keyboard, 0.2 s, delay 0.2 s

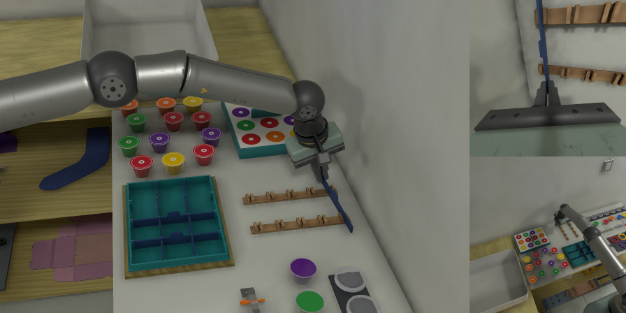R 196 808 1008, 25 95 17, -93 29 -24, 4. Camera 843, 1 60 80, 100 -1 0

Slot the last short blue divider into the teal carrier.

> r2 s1 i1 x4
